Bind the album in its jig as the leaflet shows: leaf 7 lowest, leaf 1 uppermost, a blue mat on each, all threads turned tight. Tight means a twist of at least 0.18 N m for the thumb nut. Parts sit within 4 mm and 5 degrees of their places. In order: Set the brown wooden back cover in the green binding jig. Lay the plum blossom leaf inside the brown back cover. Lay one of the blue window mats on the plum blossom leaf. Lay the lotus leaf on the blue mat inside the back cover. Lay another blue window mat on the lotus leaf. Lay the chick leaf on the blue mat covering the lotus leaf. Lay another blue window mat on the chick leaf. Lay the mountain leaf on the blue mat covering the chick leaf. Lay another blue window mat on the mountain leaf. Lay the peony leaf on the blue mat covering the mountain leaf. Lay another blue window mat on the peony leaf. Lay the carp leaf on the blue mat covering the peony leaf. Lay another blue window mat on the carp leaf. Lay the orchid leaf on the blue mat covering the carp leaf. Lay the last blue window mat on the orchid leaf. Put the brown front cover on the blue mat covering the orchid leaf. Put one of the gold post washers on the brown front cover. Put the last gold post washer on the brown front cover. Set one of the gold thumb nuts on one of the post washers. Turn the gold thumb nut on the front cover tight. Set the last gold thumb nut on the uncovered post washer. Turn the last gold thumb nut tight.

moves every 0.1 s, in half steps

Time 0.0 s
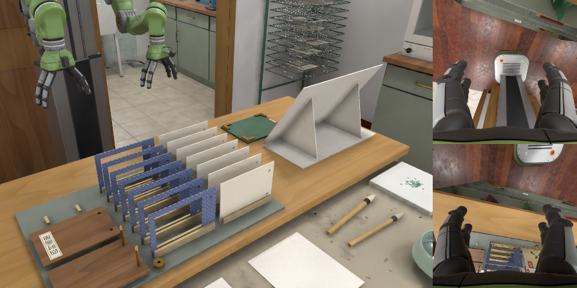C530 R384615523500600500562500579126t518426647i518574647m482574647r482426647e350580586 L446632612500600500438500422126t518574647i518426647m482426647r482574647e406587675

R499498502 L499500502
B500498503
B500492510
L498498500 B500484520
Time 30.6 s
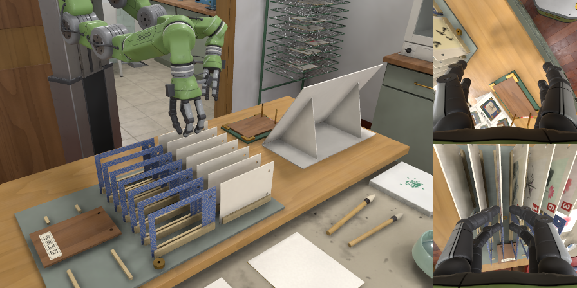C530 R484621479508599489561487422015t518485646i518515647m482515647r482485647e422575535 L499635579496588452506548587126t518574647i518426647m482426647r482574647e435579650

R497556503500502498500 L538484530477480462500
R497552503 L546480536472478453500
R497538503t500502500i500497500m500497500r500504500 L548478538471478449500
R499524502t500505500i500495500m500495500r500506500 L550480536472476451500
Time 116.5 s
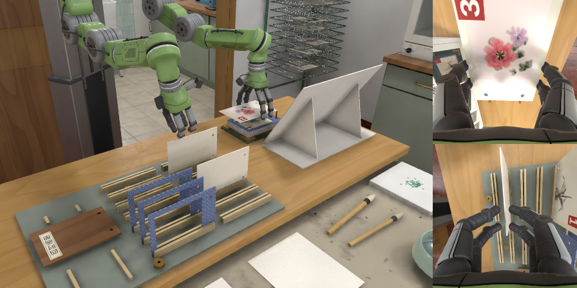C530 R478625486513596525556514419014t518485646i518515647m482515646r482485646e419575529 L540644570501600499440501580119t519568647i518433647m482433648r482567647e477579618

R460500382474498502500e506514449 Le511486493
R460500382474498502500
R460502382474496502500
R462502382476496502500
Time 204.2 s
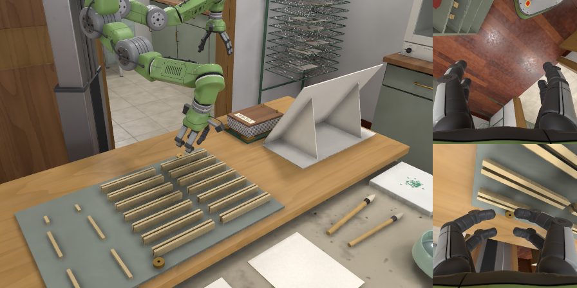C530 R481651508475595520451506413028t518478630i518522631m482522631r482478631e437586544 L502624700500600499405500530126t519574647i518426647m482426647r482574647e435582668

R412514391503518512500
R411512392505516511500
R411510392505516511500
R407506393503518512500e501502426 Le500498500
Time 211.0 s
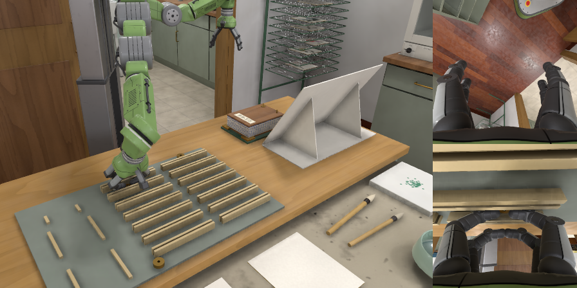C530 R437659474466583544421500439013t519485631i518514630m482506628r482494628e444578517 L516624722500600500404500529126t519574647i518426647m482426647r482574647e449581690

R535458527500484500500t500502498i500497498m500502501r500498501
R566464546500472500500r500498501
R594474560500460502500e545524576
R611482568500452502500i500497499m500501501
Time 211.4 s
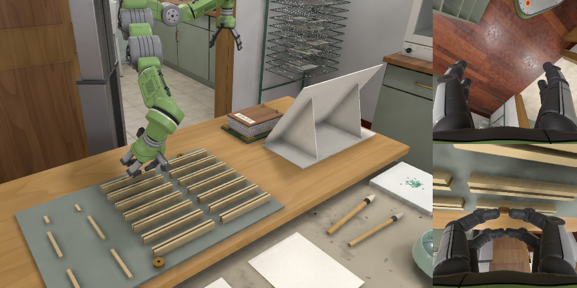C530 R450652481458584536434499425013t519485631i518514630m482508629r482492629e450581530 L515624722500600500404500529126t519574647i518426647m482426647r482574647e449581690

R615486569500452502500i500498499m500502501r500498501
R615488569502452501500
R615490569502452501500t500501500
R614490572502450500500i500498500
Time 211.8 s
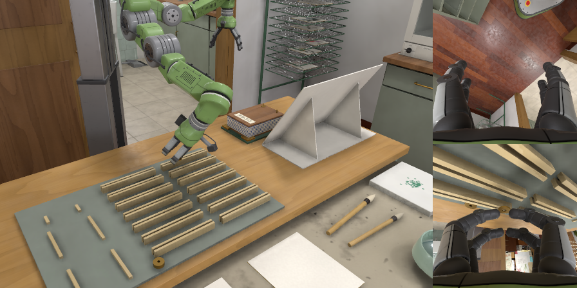C530 R474650495447583519464499407013t519485630i518514631m482509630r482490630e461583544 L516624722500600500404500529126t519574647i518426647m482426647r482574647e449581690

R612488574502450500500
R611484576502452500500i500498499
R609484579500452500500
R607482579500452500500m500501500e550476546 Le502502500
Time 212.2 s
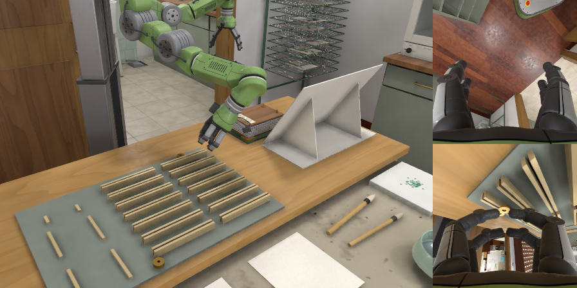C530 R497647510444583499500499400013t519485631i518514631m482509630r482490630e470582554 L515624722500600500404500529126t519574647i518426647m482426647r482574647e449581690

R606482582502452500500i501499499r500499500e552478545
R604480582502452500500
R598482584502452500500i501498499
R596478586502450500500t500502498i501497499m500498499r500501499
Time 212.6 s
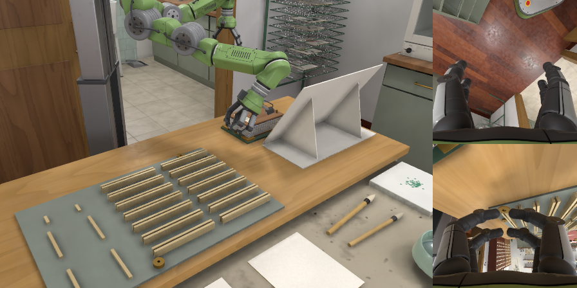C530 R519643527447582480535499406013t519485631i518514630m482510630r482489630e480578564 L516624723500600500404500529126t519574647i518426647m482426647r482574647e449582690

R593480589502450500500t500503498i501496499r500502499
R591482596501450498500i501496498m500497499r500503499
R585484599501450498500t500504498i501495497r500503499e537500559 Le502498501
R582488602501448498500i501494497m500498499
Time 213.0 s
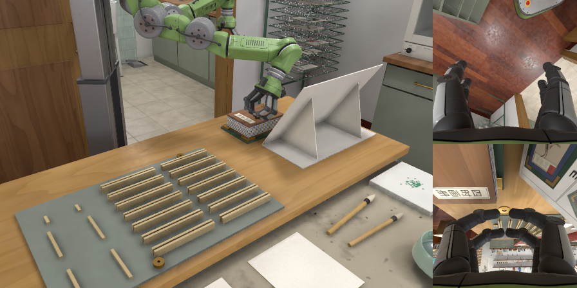C530 R539640546458582462566500425013t519485630i518514631m482508629r482492629e489576576 L516624723500600500404500529126t519574647i518426647m482426647r482574647e449582690

R578492603501448498500i501495498m500499500r500501500
R575494599503450497500t500503499i501496499m500500501r500499501
R567498591502454500500i501496499m500501501
R551498566502466500500t500502499i501497498m500502501
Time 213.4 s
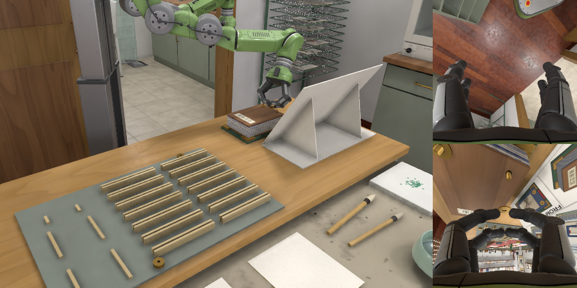C530 R555639566473583451588500453013t519486631i518514632m482508629r482492629e496575588 L515624723500600500404500529126t519574647i518426647m482426647r482574647e448581690

R532498542501478498500i501497498r500499500
R514500517501490498500t500501499i501497498
Ri501497499r500499501
Rr500499501
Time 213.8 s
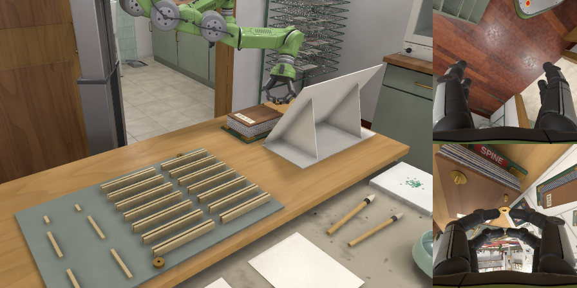C530 R560639572479583449593500462013t519486631i518514631m482509630r482491629e498573592 L516624723500600499404500529126t519574647i518426647m482426647r482574647e448581690

hold
Rt500501500e504486499
R497506497i500498499r500499500
R499512494
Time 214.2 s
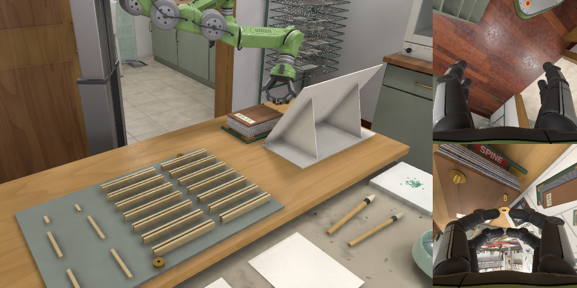C530 R560639572479583449592500462013t519485631i518514631m482509630r482490630e498572592 L516624723500600499404500529126t519574647i518426647m482426647r482574647e448581690

R499520494
R499520494
R497520497
R498516499
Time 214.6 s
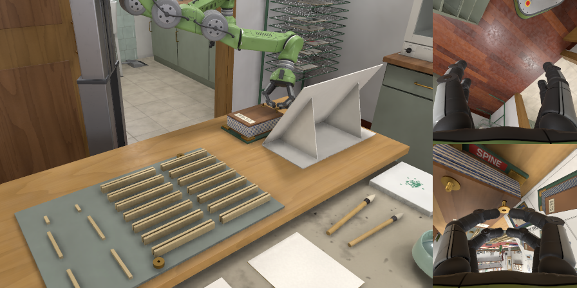C530 R560644571479583449592500462013t519485631i518514631m482509630r482490630e499573592 L516624723500600499404500529126t519574647i518426647m482426647r482574647e448581690

R498512499
R496512499
R498508499
R496508499
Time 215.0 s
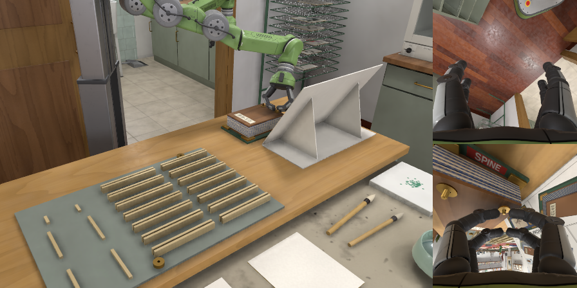C530 R560647571479583449592500462013t519485631i518514631m482509630r482490630e500573592 L515624723500600499404500529126t519574647i518426647m482426647r482574647e448581690

hold
hold
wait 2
Ri500499499
Rt500501500i500499500
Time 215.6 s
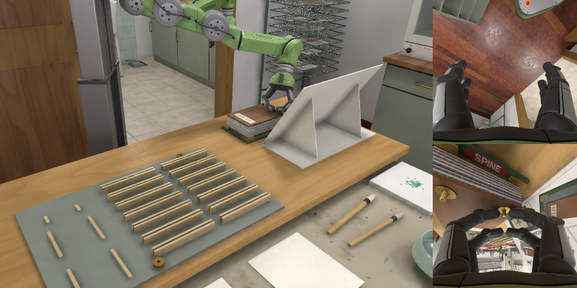C530 R560647571479583449592500462013t519485631i518514631m482509630r482490630e500573592 L515624723500600499404500529126t519574647i518426647m482426647r482574647e448581690

Rt500499500i500501500m500501500r500499500
Rt500498500i500502500m500502500r500498500
Rt500497500i500503500m500503500r500497500
Rt500496500i500504500m500504500r500496500
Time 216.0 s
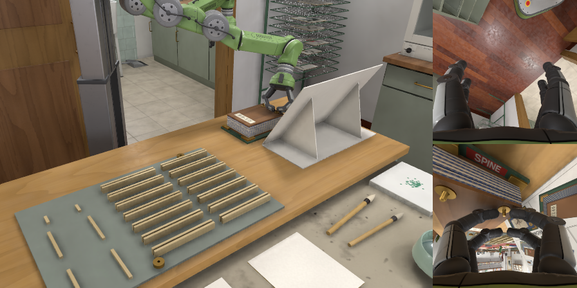C530 R560647571479583449592500462016t519484631i518516631m482511630r482488630e500573592 L515624723500600499404500529126t519574647i518426647m482426647r482574647e448581690

Rt500494499i500506499m500510500r500491500
hold
Rt500498500m500506501
Ri500501500
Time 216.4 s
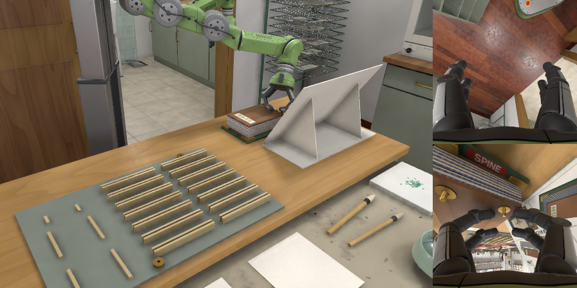C530 R560647571479583449592500462027t519478630i518521630m482520630r482480630e500573592 L515624723500600499404500529126t519574647i518426647m482426647r482574647e448581690

Rt500501500
Rm500501500
R498496499
R498494499
R498486499
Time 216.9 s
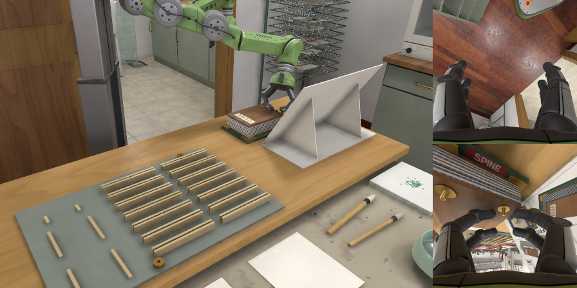C530 R560647571479583449592500462027t519479630i518521630m482521631r482479630e500573592 L516624723500600499404500529126t519574647i518426647m482426647r482574647e448581690

R496476499
R494464501
R493454504
R493456504
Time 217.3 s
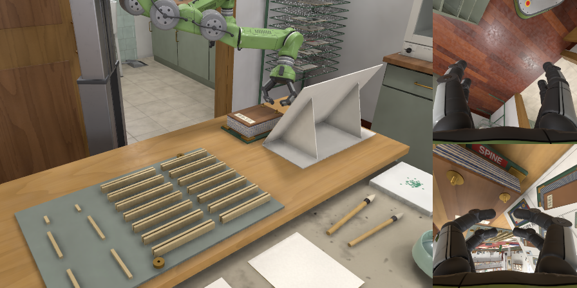C530 R560639572479584449593500462026t519479630i518521630m482521631r482479630e498572591 L515624723500600499404500529126t519574647i518426647m482426647r482574647e448581690

R493466504
R495480503
R496490501
hold
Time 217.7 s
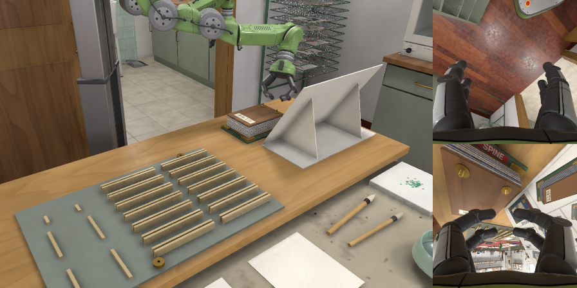C530 R559636572479583449593500462026t519479630i518521630m482521631r482479630e497571592 L516624723500600499404500529126t519574647i518426647m482426647r482574647e448581690

hold
Rr500500501
Rt500494506i500506506m500506506r500494506
Rt500482514i500522515m500522515r500478515
Rt500465516i500540516m500540516r500460516
Rt500457509i500544508m500544508r500456508
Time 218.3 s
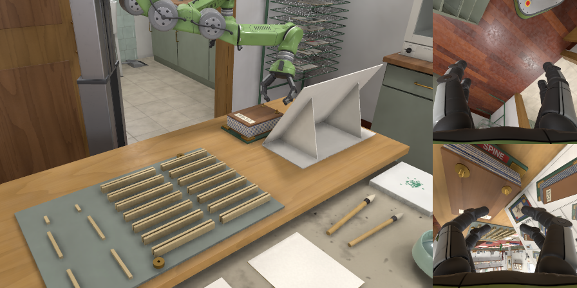C530 R559636572479583449592500462068t519459645i518543646m482543646r482457646e497571592 L515624723500600499404500529126t519574647i518426647m482426647r482574647e448581690

Ri500530501m500530501r500470501
Rt499483498m500515498r500485498
Ri500505499m500505499r500495499
hold
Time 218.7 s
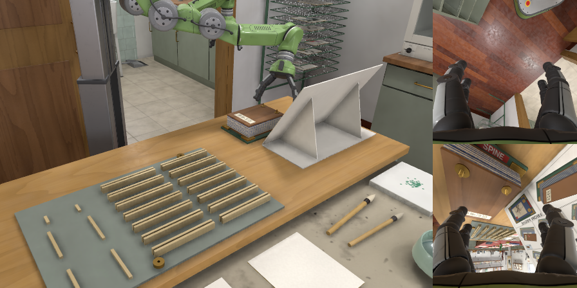C530 R559636572479583449592500462126t518427646i518574646m482574646r482426646e497571592 L516624723500600499404500529126t519574647i518426647m482426647r482574647e448581690

R495500497500498500500t500505500i500497500m500497500r500503500
R488500484502494500500t500513500i500491500m500491500r500509500
R476500469504488499500t500513500i500488500m500488500r500512500e460538481
R457500440508476498500t500509500i500489500m500489500r500511500e428562466
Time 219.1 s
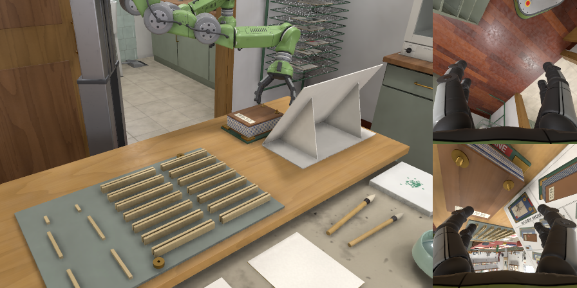C530 R557636568483585449595500468108t518440647i518563647m482563647r482437647e493575590 L516625723500600499404500529126t519574647i518426647m482426647r482574647e448581690

R438502414512466499500t500505500i500489500m500489500r500511500e403574455
R426500396514460499500t500504500i500489500m500489500r500512500e389570450
R423502391514458499500t500504500i500489500m500489500r500512500e390562454
R423502391514458499500t500505500i500489500m500489500r500512500e398552460 Le504500501
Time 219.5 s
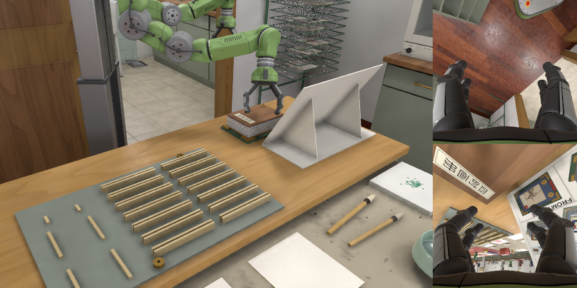C530 R542637547498590456600501497089t518445647i518550647m482550647r482451647e470590580 L515624723500600499404500529126t519574647i518426647m482426647r482574647e448581690

R425504390514456499500t500507500i500488500m500488500r500512500
R427502390514456499500t500508500i500488500m500488500r500512500
R425502390514456499500t500509500i500488500m500488500r500512500
R423502391514456499500t500509500i500488500m500488500r500512500
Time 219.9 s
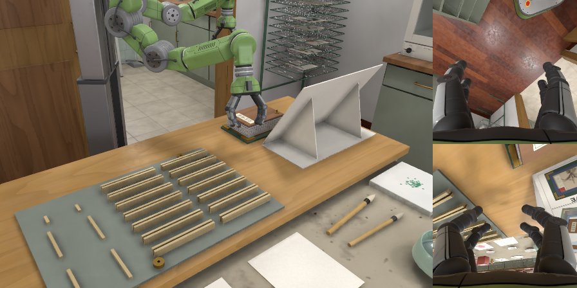C530 R528638525512594468596498528064t518456647i518536647m482535647r482465647e453597574 L516624723500600499404500529126t519574647i518426647m482426647r482574647e449581690

R421504391514456499500t500509500i500488500m500488500r500511500
R418506396512456497500t500510500i500495500m500495500r500505500
R415506401510456498500t500512500i500495500m500495500r500504500
R404510416505456495500t500512500
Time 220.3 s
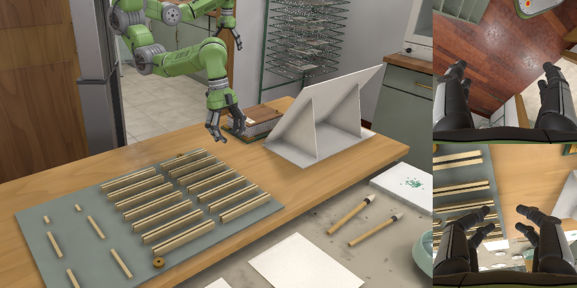C530 R511639504522596483582491556042t518469647i518527647m482527647r482473647e446598569 L515624723500600499404500529126t519574647i518426647m482426647r482574647e449581690

R395516437498460490500t500507498i500486496m500486496r500514496
R388526477487466487500t500502500i500499500m500499500r500501500
R386530515476472485500t500501500
R396534547470478485500
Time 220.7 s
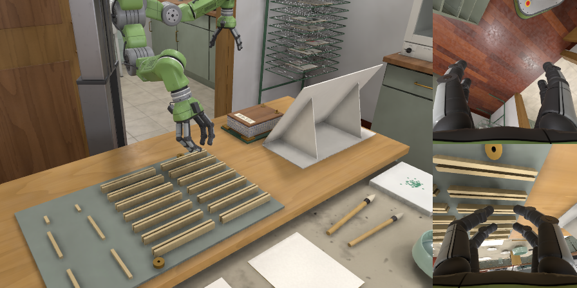C530 R489644500536591480566491575034t518474646i518524646m482524647r482476646e434602577 L515624722500600500404500529126t519574647i518426647m482426647r482574647e449581690

R410532564468484485500
R438524558473490490500
R462516540480494494500
R483508516
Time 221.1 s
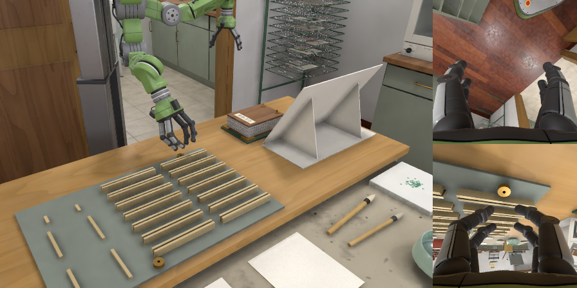C530 R477649511544584467560499580034t518475646i518525647m482525647r482475647e425602602 L515624723500600499404500529126t519574647i518426647m482426647r482574647e449581690

hold
R499502496
R498502499500500500500
R498500500
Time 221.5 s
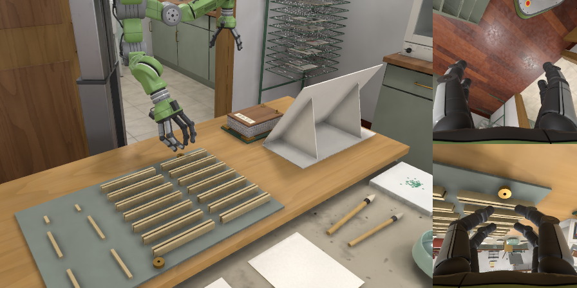C530 R477649510544584467560500580034t518475646i518525647m482525647r482475647e424602603 L516624722500600500404500529126t519574647i518426647m482426647r482574647e449581690

hold
hold
hold
hold
R500502498
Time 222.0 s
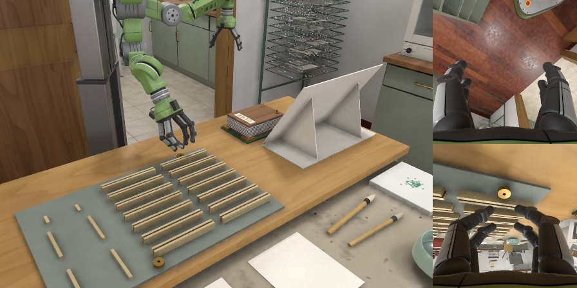C530 R477649510544584467560500580034t518475646i518525647m482525647r482475647e424602603 L515624723500600499404500529126t519574647i518426647m482426647r482574647e449581690

hold
R498500500
hold
hold
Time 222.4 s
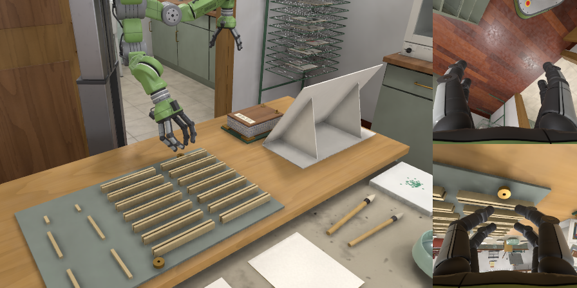C530 R477649510544584467560500580034t518475646i518525647m482525647r482475647e424602603 L515624723500600500404500529126t519574647i518426647m482426647r482574647e449581690

R498512500
R498524500
R496536501
R496542501498502500500
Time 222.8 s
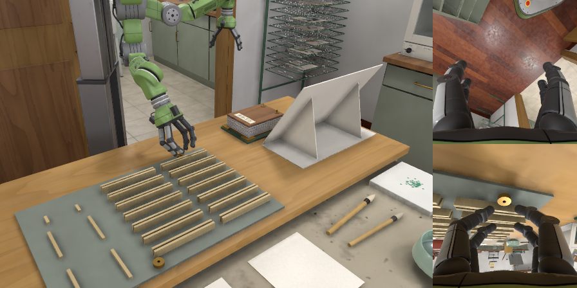C530 R477655511544584467560500580034t518475646i518525647m482525647r482475647e424603604 L515624723500600500404500529126t519574647i518426647m482426647r482574647e449581690

R496534501
R498518500t500502500i500497500m500497500r500503500
Rt500508500i500495500m500495500r500505500
Rt500510500i500495500m500495500r500505500
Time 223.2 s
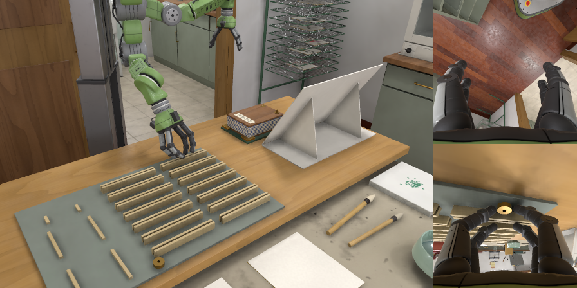C530 R477658511543583466561500579027t518480646i518522647m482522647r482478647e424603604 L515624723500600499404500529126t519574647i518426647m482426647r482574647e449581690

Rt500504500i500495500m500495500r500505500
Rt500503500i500494500m500495500r500505500
Rt500505498i500491497m500492497r500508497
Rt500518492i500475489m500476489r500524489
